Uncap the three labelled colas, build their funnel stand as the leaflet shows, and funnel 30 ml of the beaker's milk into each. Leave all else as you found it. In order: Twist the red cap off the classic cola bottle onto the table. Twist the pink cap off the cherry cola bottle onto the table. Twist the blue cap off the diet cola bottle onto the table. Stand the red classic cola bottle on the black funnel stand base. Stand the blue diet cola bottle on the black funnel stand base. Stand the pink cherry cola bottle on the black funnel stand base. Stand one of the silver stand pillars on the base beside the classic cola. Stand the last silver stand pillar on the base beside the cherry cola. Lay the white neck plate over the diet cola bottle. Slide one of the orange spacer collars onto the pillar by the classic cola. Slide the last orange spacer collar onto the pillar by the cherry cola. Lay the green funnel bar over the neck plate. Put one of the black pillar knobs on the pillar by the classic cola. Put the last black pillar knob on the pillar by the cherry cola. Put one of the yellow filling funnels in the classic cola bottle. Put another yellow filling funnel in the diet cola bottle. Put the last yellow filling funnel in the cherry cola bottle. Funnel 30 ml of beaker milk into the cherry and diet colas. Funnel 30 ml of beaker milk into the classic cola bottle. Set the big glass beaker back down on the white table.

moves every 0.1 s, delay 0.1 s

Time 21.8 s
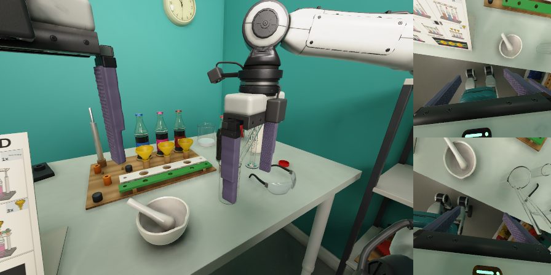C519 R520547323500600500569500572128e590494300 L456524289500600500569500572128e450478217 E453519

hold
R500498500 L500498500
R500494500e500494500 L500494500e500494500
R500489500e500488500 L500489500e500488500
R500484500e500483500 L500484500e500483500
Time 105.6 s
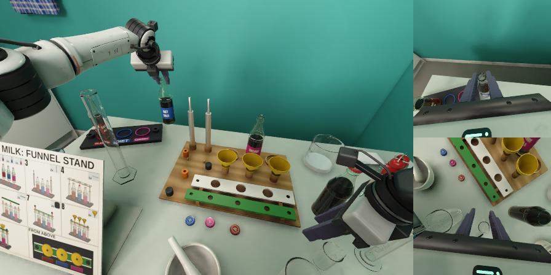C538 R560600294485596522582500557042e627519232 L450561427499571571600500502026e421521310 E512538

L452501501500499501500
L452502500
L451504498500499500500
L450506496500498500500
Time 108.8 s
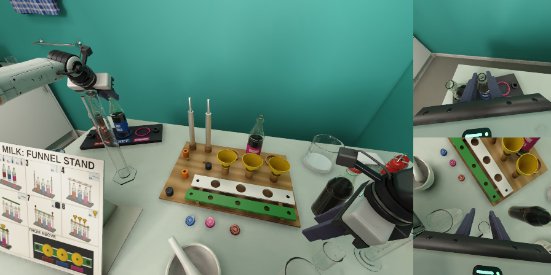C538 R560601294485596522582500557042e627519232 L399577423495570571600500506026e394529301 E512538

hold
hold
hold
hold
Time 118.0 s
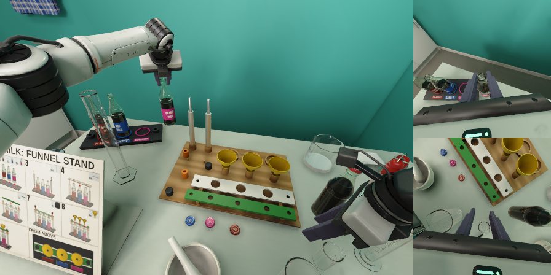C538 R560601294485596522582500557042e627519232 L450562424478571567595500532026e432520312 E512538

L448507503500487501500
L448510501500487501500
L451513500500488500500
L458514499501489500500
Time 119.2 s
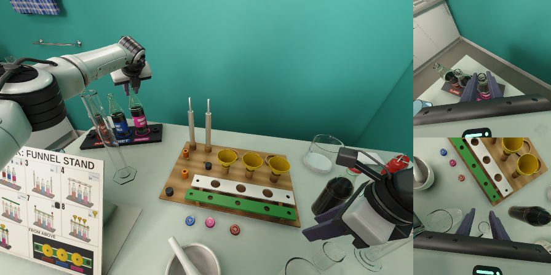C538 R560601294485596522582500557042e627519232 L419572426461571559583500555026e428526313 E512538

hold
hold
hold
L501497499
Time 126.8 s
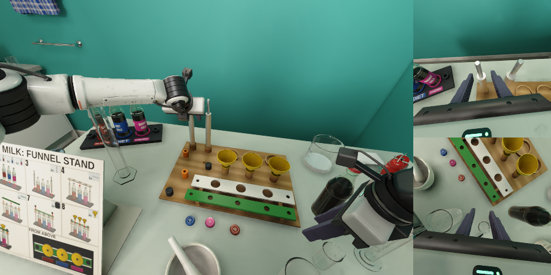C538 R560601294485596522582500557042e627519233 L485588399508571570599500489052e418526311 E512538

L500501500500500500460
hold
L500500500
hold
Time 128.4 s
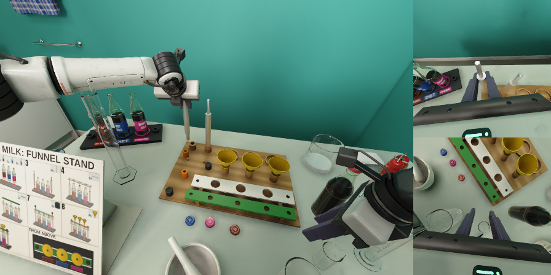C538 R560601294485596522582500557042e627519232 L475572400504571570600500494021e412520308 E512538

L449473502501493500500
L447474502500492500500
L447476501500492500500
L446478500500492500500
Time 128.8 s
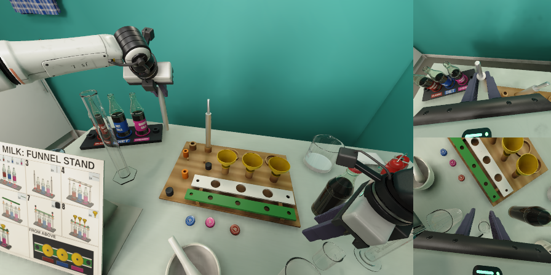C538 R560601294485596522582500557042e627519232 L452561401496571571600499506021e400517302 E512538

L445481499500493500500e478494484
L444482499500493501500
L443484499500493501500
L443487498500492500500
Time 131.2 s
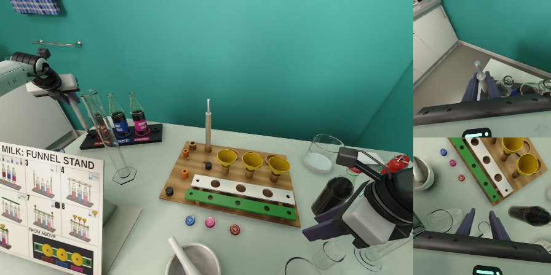C538 R560600294485596522582500557042e627519232 L360578418472571565591500541021e393531300 E512538

hold
L501499500
hold
hold
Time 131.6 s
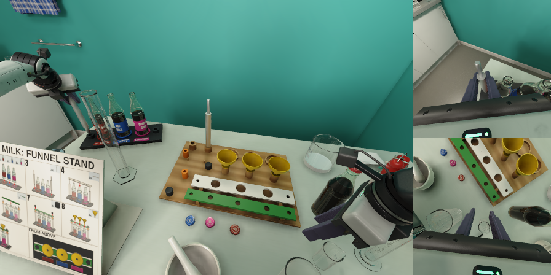C538 R560600294485596522582500557042e627519232 L360578418472571565591500541021e393531300 E512538

L500502501
L500505501
L500508501
L500509500
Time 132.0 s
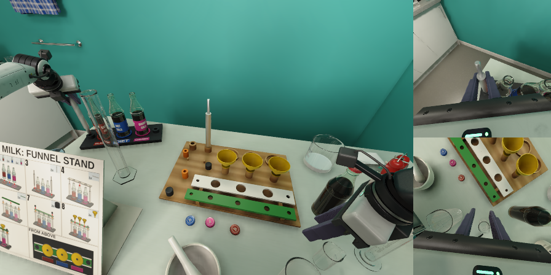C538 R560600294485596522582500557042e627519232 L360580418472571565591500541021e394532301 E512538

L500508500
L500505500
L500505500
hold
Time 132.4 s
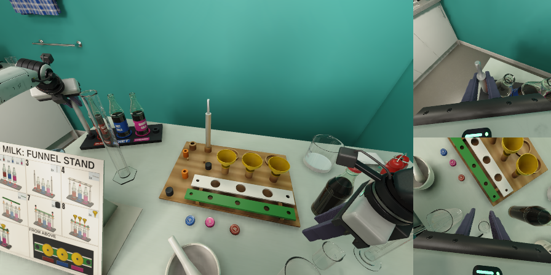C538 R560600294485596522582500557042e627519233 L360582418472570565591500540021e394533301 E512538

hold
L499500500
L499495500
L500490500
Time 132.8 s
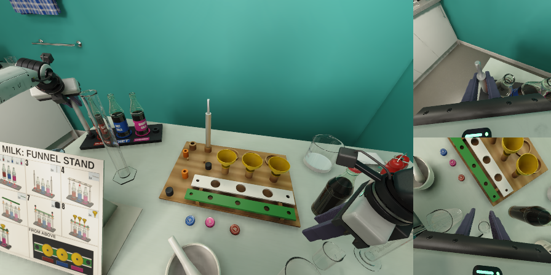C538 R560600294485596522582500557042e627519232 L360581418472571565591500541021e394533300 E512538

L501487500
L500492500
L500497500
hold
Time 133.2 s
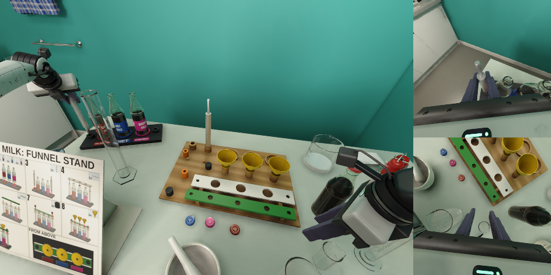C538 R560600294485596522582500557042e627519232 L360578418472571565591500540021e394531301 E512538

hold
hold
hold
L499502500
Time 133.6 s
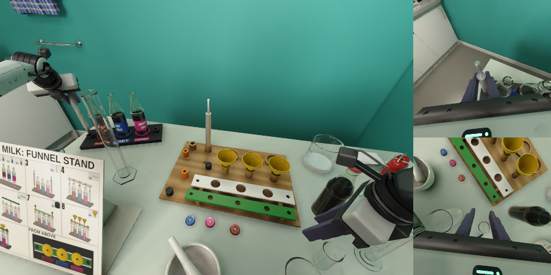C538 R560600294485596522582500557042e627519232 L360578418472571565591500541021e394531301 E512538

L499504500
L499506501
L499507500
L500508500
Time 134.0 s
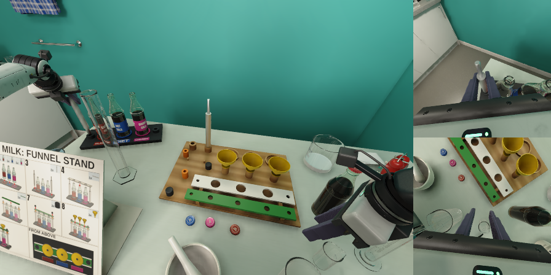C538 R560600294485596522582500557042e627519232 L359581418472571565591500540021e394533301 E512538

L499507500
L500505500
L500504500
hold
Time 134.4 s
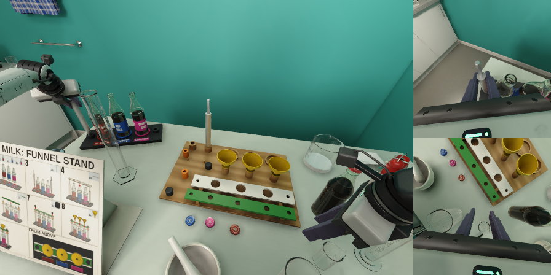C538 R560600294485596522582500557042e627519232 L359583418472571565591500541021e394534301 E512538

hold
hold
L500503500
L500507500
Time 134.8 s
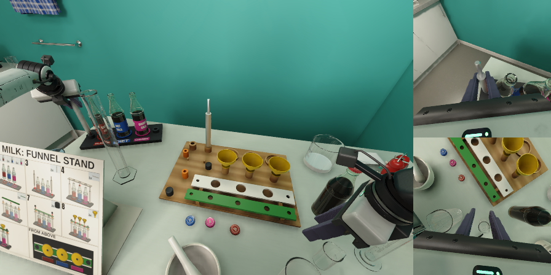C538 R560600294485596522582500557042e627519232 L359584418472571565591500541021e394534301 E512538

L500510500
L500510500
L500508500
L500505500500500500519
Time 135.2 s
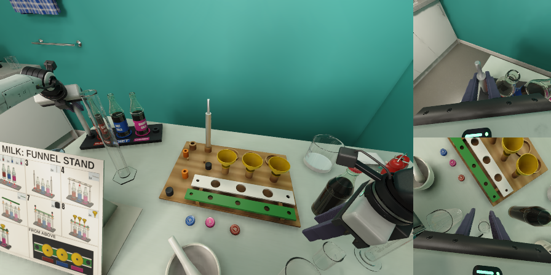C538 R560600294485596522582500557042e627519232 L359588418472571565591500540021e394536301 E512538

L500502500
hold
hold
hold
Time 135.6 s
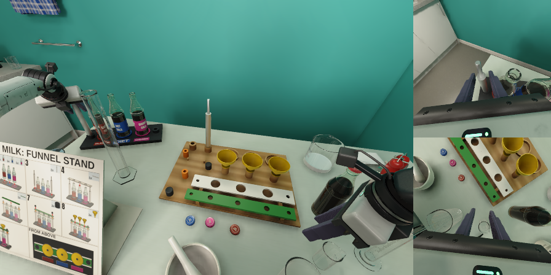C538 R560600294485596522582500557042e627519232 L359589418472571565591500540040e395536301 E512538

hold
hold
hold
hold
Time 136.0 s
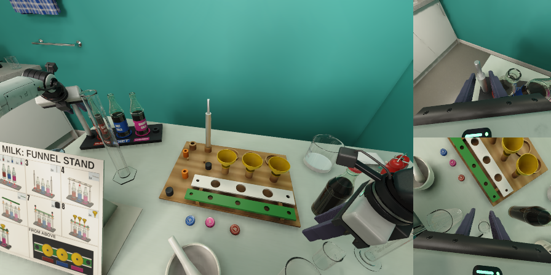C538 R560600294485596522582500557042e627519232 L359589418472571565591500540040e395536301 E512538

hold
L499500500
hold
hold
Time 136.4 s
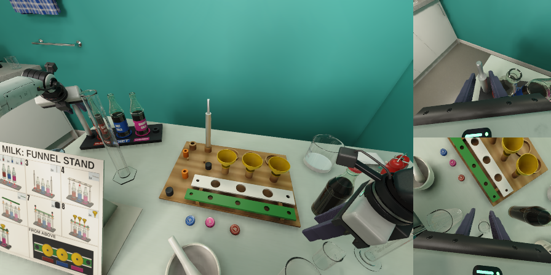C538 R560600294485596522582500557042e627519232 L359589418472571565591500541040e395536301 E512538

hold
hold
hold
hold
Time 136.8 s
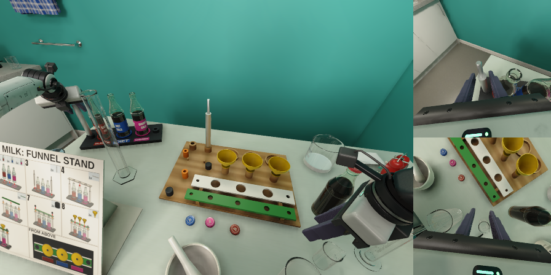C538 R560600294485596522582500557042e627519232 L359589418472571565591500540040e395536301 E512538

hold
R500492499499500500500 L501498498
R500482498498498499500 L503494495
R501468496496495497500 L505488489
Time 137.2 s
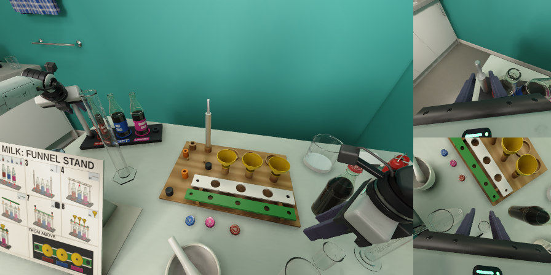C538 R560597294485597520581500558042e626518232 L360588417472571565591500540040e392535300 E512538

R501460495495492496500 L507483483
R499466496497493498500 L508478479
R498478498500496500500e498491497 L511475477498499499500
R499489499501498500500e499494497 L517469474495498498500
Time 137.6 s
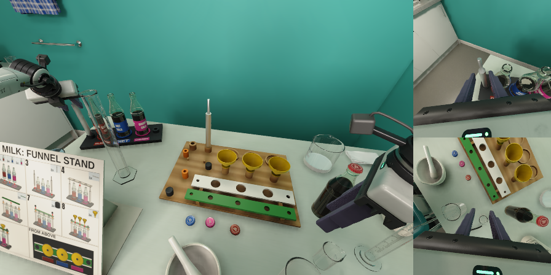C538 R560582292487598515576500565042e625512232 L363579409471571564591500541040e382529290 E512538

R500497500500499500500 L522464470493497497500
L527462470491496496500
L531462472489495494500
L533463474487495493500e515475509
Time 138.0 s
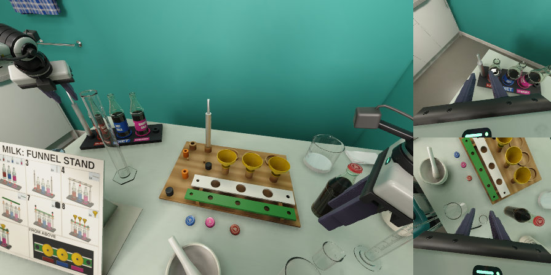C538 R560582292487598515575500566042e625512232 L374562396472580553588500547040e380522287 E512538

L531467477487495493500e519475511
L524475483490496495500
L516485489493498496500
L508493495
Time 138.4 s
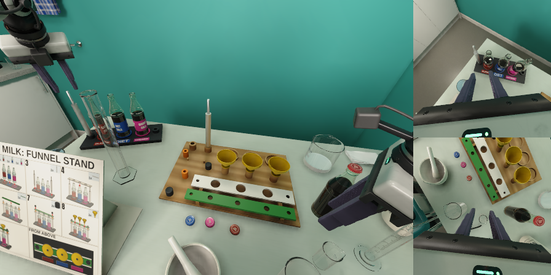C538 R560582292487598515575500566042e625512232 L384551387476589539586500552040e386514291 E512538

hold
L500500500
hold
hold
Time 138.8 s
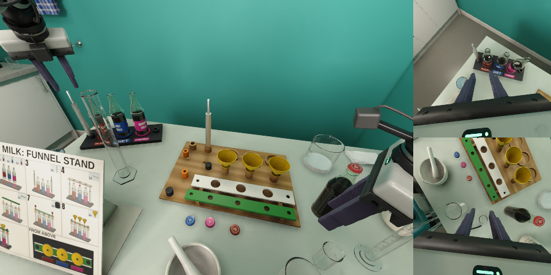C538 R560582292487598515575500566042e625512232 L385551387477589539586500552040e387514291 E512538

hold
B500500498
B498500494
B496500487
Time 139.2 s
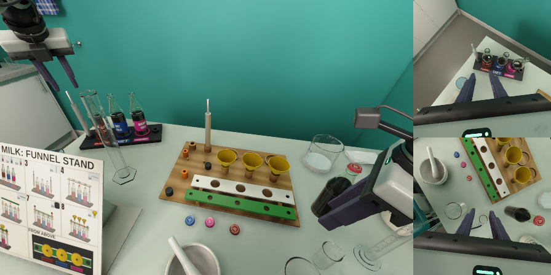C538 R560582292487598515575500566042e625512231 L385551387477589538586500552040e387514291 E512538

B494500479
L501499500 B493500471
R501500500 L502500501 B491500465
B489501459
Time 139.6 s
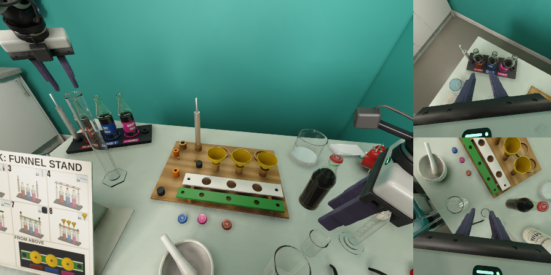C538 R560582292487598515575500566042e625512231 L385551387477589538586500552040e387514291 E512538

B488501453
R500500499 B487501447
B485501442
L501499500 B483501437
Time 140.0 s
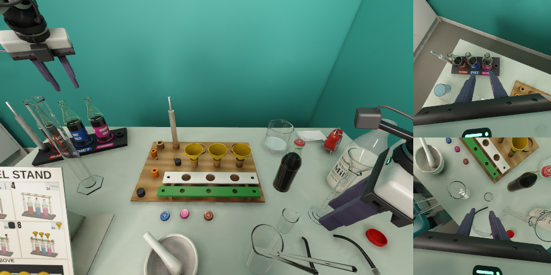C538 R560582292486598515575500566042e625512231 L385551387477589538586500552040e387514291 E512538

L501499500 B482501432
B482501428
B481501425
R500500500 B480501423
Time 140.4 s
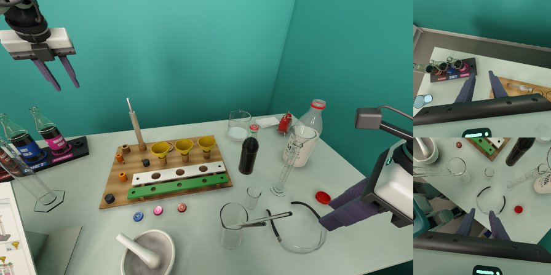C538 R560582292486598515575500566042e625512231 L386551388477589538586500552040e387513291 E512538

B479501421
B479502419
B479502418
R500500500 B479502418
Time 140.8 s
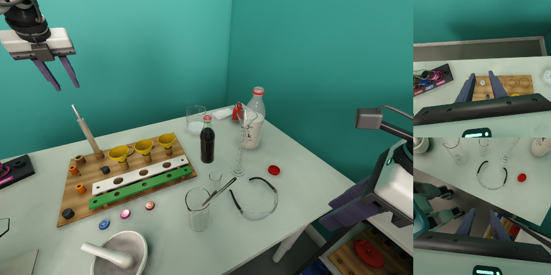C538 R560582292486598515575500566042e625512231 L386551388477589538586500552040e388514291 E512538

L500500500 B479501418
B479501419
B479502421
B480502424
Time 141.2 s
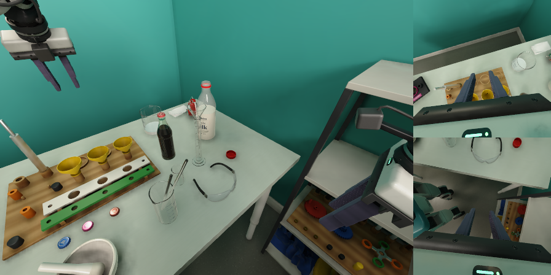C538 R560582292486598515575500566042e625512231 L386551388477589538586500552040e387513292 E512538

B481501427
B482501430
B483501434
B484501438
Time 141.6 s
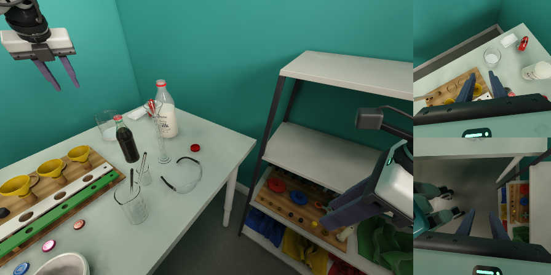C538 R560582292486598515575500566042e625512231 L386551388477589538586500552040e387514292 E512538

B486501443
L499500500 B487501449
L499500500 B488500455
R499500500 B490500461
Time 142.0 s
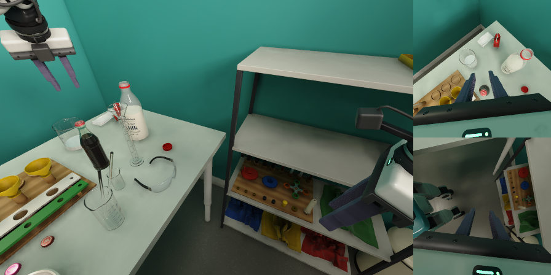C538 R560582292486598515575500566042e625512231 L385551387477589538586500552040e387514291 E512538

B492500468
R499500501 L499501500 B493500475
B495500482
B497500489
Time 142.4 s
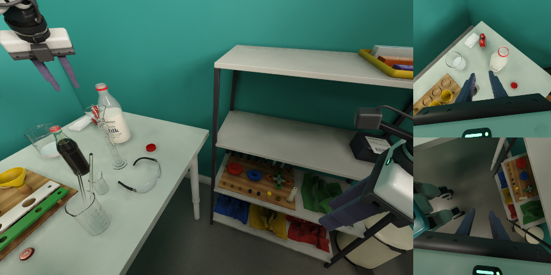C538 R560582292486598515575500566042e625512232 L385551387477589538586500552040e387514291 E512538

R500500501 L499500500 B498500495
L499500500 B494500499
B486500501
B474500501
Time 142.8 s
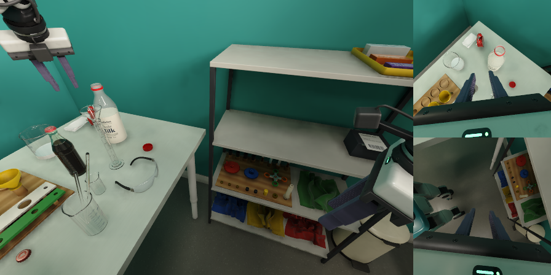C539 R560582292486598515575500566042e625512231 L385551387477589538586500552040e387514290 E512538

L500498498500500500500 B463500500
B454500500
B448500500
L499500499 B442500500
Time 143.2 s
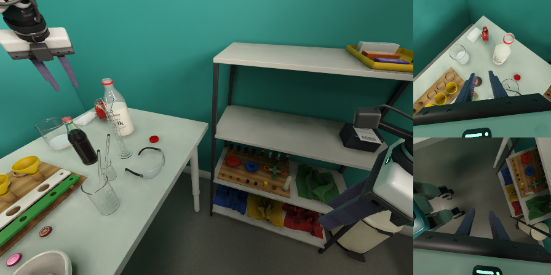C538 R560582292487598515575500566042e625512232 L385551387477589538586500552040e387513291 E512538

B437500500
B435500500
B435500500
B436500501
